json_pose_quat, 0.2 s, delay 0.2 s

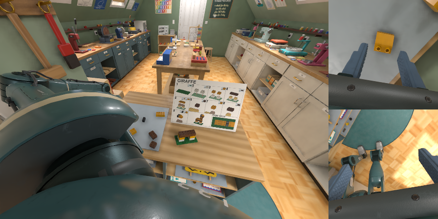R 379 -263 316, 0 0 -100, 0 -100 0, 110. L 160 691 58, 1 0 -100, -85 53 -1, 50. Base. Head 50 41. Camera 83 65 575, 48 58 -66, 77 -64 0
{"right": {"position": [0.379, -0.263, 0.316], "rotation": [0.000, -1.000, 0.000, 0.000], "gripper": 0.110}, "left": {"position": [0.160, 0.691, 0.058], "rotation": [0.004, -0.486, 0.874, -0.001], "gripper": 0.050}, "base": [0.000, 0.000, 0.000], "head": [0.881, 0.720]}

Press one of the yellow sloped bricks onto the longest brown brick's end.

{"left": {"position": [0.159, 0.690, 0.029], "rotation": [0.004, -0.489, 0.872, -0.001]}, "head": [0.878, 0.721]}
